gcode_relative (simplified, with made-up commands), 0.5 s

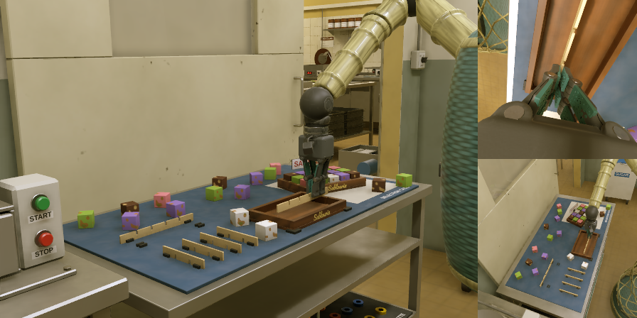R 550 -135 70, 0 0 -100, 99 -15 0, 3. Camera -28 1115 427, 54 -82 -19, -84 -55 -2

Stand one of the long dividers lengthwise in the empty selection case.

G91 G1 X-3.5 Y4.1 Z-2.8 A-2.6 B0.6 C-0.3 S0.2
